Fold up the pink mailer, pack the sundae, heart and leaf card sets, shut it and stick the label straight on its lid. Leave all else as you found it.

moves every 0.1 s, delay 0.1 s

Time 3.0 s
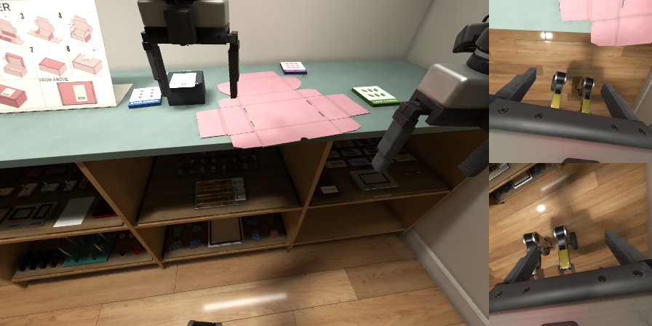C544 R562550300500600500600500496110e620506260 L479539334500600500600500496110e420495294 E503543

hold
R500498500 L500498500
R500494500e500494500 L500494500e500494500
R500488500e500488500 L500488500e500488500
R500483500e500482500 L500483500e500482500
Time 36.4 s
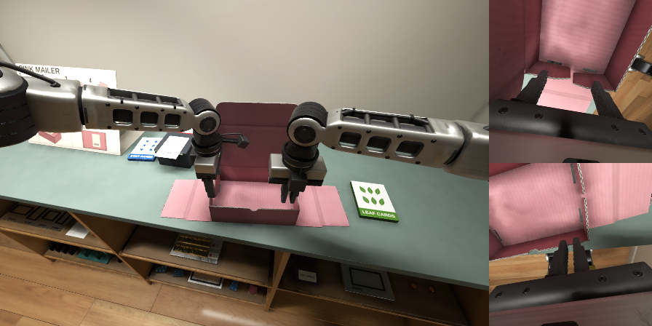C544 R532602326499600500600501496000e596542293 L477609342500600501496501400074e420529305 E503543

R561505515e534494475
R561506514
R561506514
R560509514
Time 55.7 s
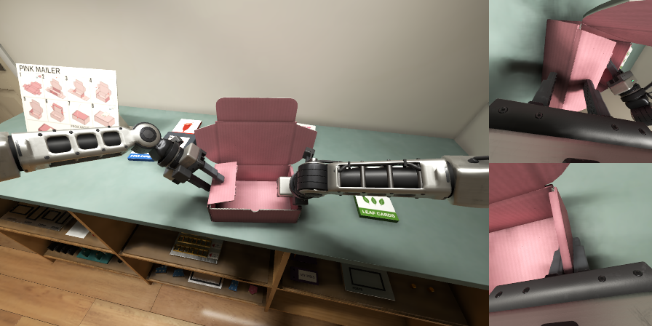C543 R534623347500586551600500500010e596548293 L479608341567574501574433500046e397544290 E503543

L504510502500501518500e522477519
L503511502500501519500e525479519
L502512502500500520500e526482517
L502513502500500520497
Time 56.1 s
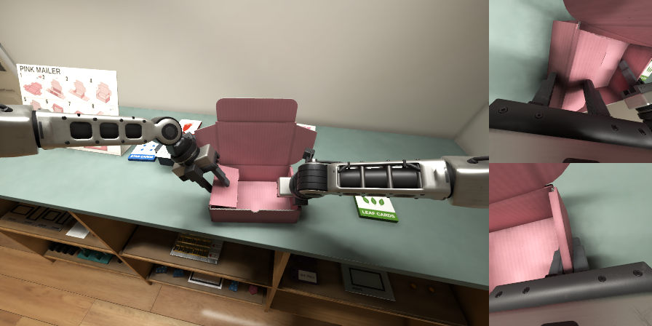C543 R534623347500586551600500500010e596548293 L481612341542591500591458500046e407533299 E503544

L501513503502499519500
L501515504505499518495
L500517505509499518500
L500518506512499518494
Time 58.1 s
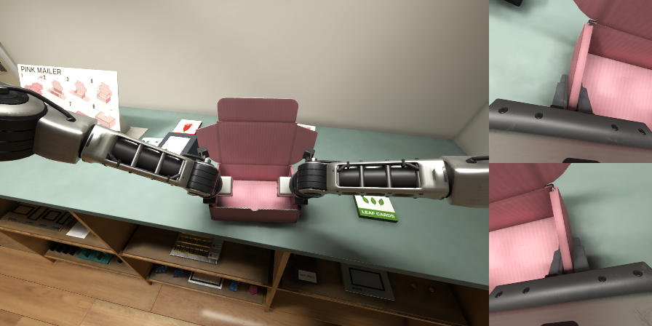C543 R535623347500586551600500499010e595549293 L477623347500585553600499500010e420535306 E503543

L499518503
hold
hold
hold
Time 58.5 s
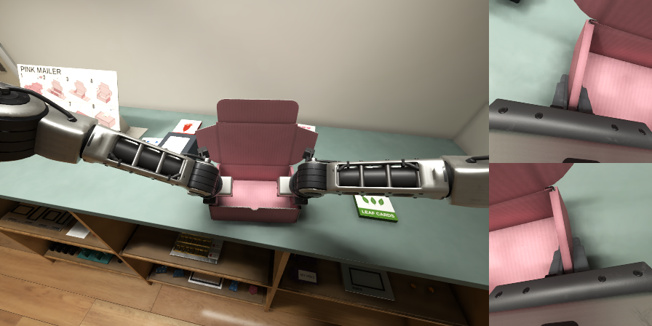C543 R535623347500586551600500499010e595549293 L477623347500585552600500500010e420535306 E503543

hold
R499505501503499500516 L500506504501500500516
R499493501 L500494504
R500478501 L499479504
R500466501 L499467502
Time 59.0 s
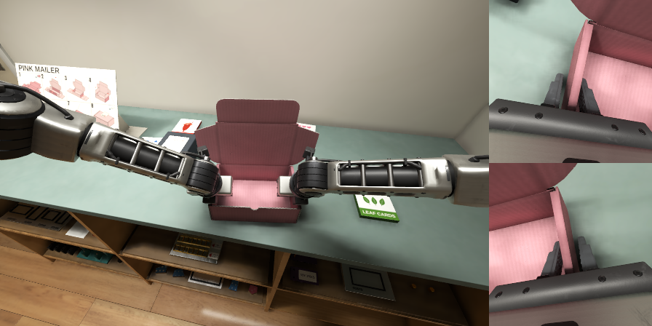C544 R534621346500586551600500499026e597546291 L477621346500586551600500500026e418532303 E503544

R500457500e508476499 L500457500
R503456501500500500540 L498456498500500500500
R518469499496501501540 L486469488493500501500
R535486496491502501540 L472484476485501501500e472480483
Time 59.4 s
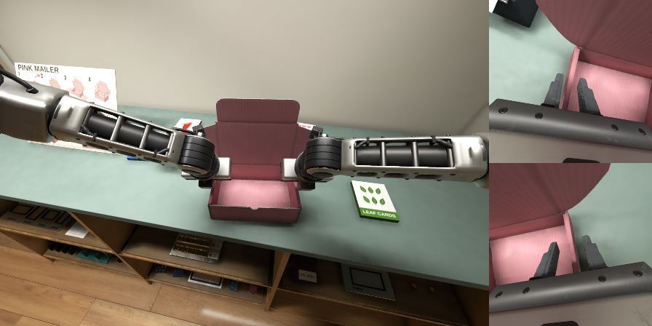C544 R536603346500585552600500500066e602537290 L476603346500586552600500500026e412522300 E503544

R549494495487503501540 L461491466478501501500e465483477
R556496494486504501539 L456491460475501501500e463488473
R559500494485504502500 L456491459475502501500
R560506493484504502500 L460492462477502501500
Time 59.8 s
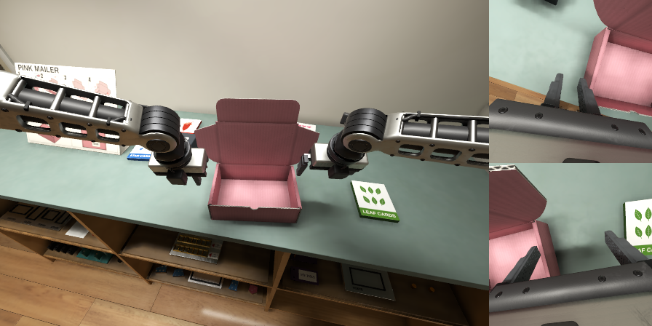C544 R557600344501594535600501494110e613533279 L460598330500597522600500498026e397517289 E503543

R559512493484504501500 L471494472483501501500
R557517493485504501500e508503489 L482496482489500501500
R554519494486504501500e504504494 L491499492494500500500
R549519495487503501500e501504498 L497501498
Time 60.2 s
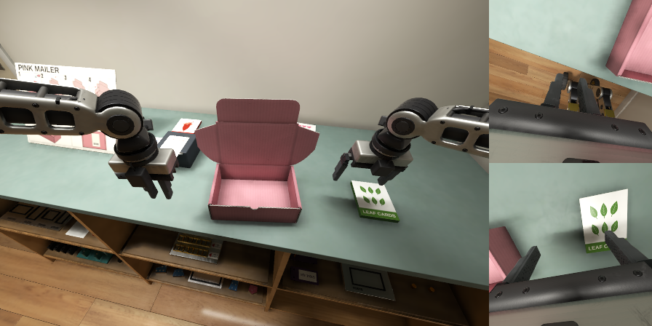C544 R582605342500599513599502488110e617535274 L449595320500600501600500497026e391517283 E503544

R535515496490502500500
R521509498494502500500
R509504499
hold
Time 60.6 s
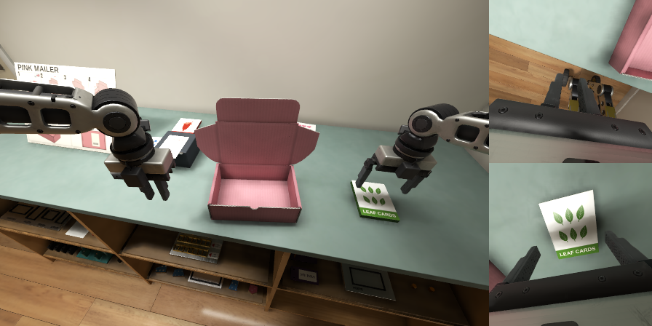C544 R596610341499600500599501485110e617536274 L449595319501600500600499497026e391517283 E503544

R500501500
hold
L500500500
hold
L500500499
L500500498
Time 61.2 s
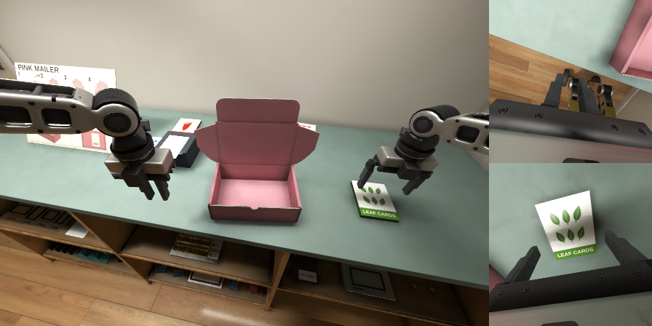C544 R596610341500600500599500485110e617536274 L449595319500600500600500497026e391517283 E503543

hold
hold
hold
R500505500
R500512501
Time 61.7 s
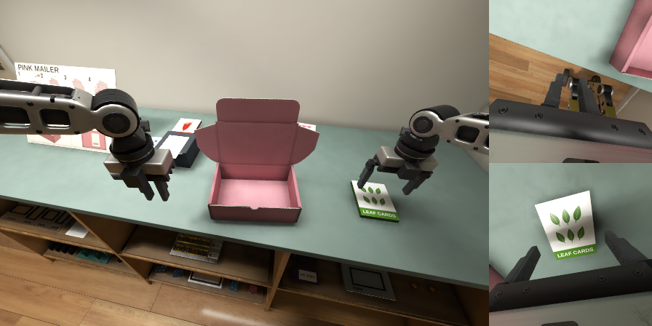C544 R596611341500600500599500484110e617536274 L449595319500600500600500497026e391517282 E503543

R499520501
R499525501500499500500
R499525501
R500520500
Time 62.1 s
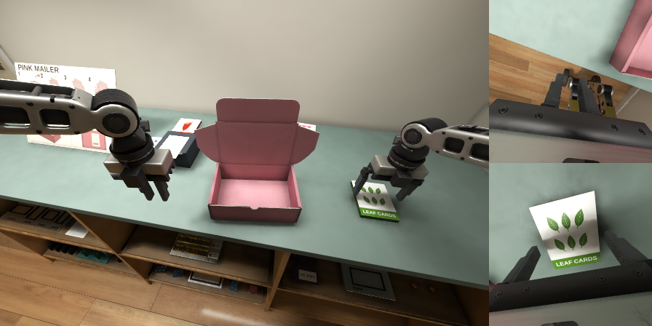C544 R595621341499600500599501485110e615540276 L449595319500600500600500497026e391517282 E503543

R500513500
R500509500
hold
R500502500500500500476
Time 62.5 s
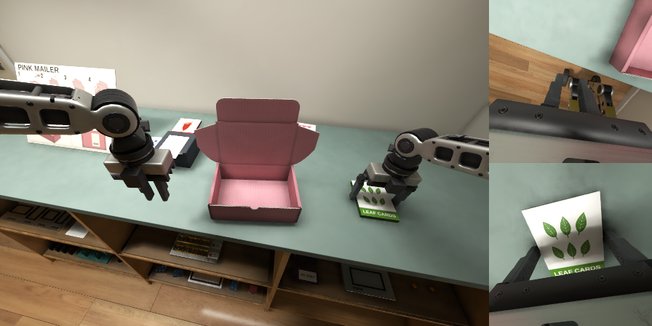C544 R596625341499600500599501485110e614542277 L449595319500600500600500497026e391517282 E503543

R500500500
hold
hold
R500499500
R500496500
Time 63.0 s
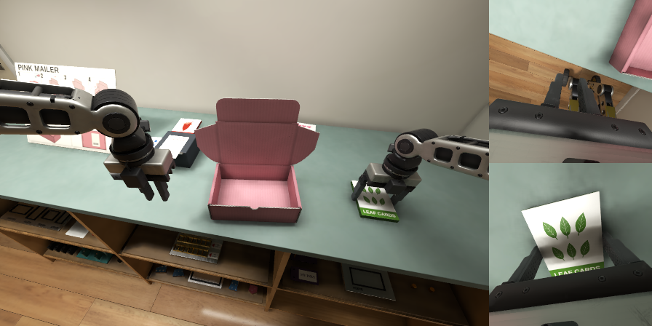C544 R596625341500600500599501485098e614542277 L449595319500600500600500497026e391517282 E503543

R500491500
R500482500
R497474499e504486498
R480474496500499500500
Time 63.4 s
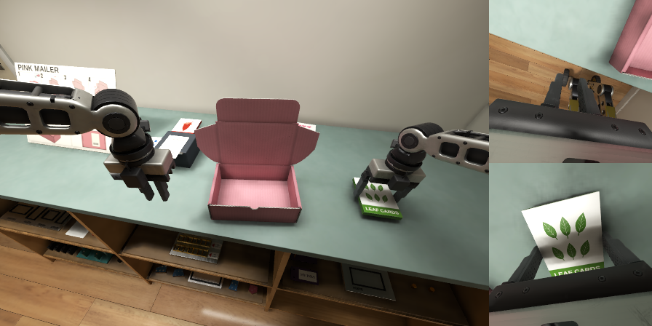C544 R595618341499600500599501485098e615539276 L449595319500600500600500497026e390517282 E503543

R462478492500498500500
R449480489499497500500
R444478488499497500500
R443478487500497500500e490490513
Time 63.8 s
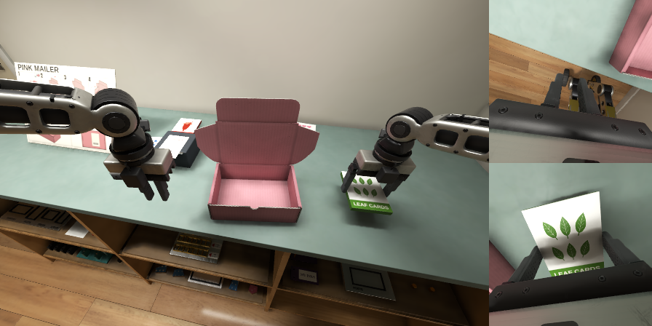C544 R579609337500600500599500488098e615536277 L449595319500600500600500497026e391517282 E503543

R443479488500497500500e486489517
R441482491500497501500e479492523
R440486496499497501500
R439489502500497500500
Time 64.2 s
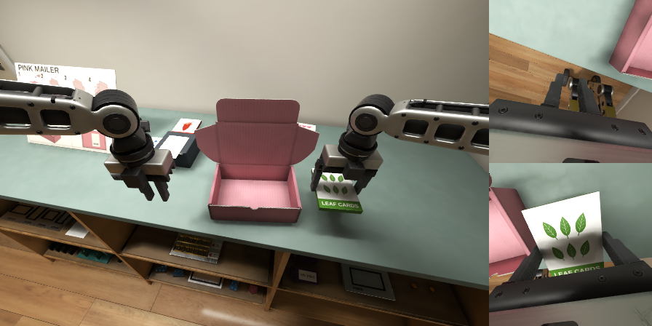C544 R550601332500600500600500493098e605532287 L449595319500600500600500497026e391517282 E503543

R439493506500497500500
R439497510500497500500e454500530
R439499512500497501500e451500526
R442500512500497501500e451502521
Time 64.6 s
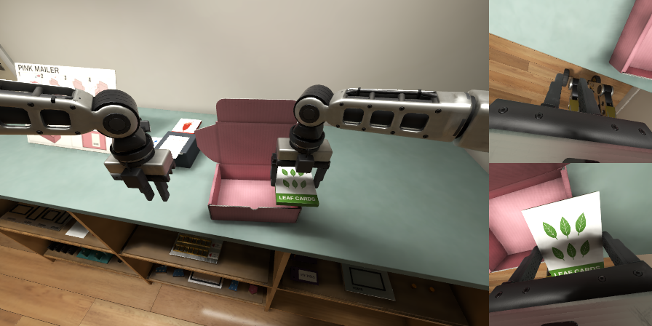C544 R527599335500600499600500497098e591532296 L449595319500600500600500497026e391517282 E503543

R447500511e451503517
R461500508501498500500
R475500505
R489500503
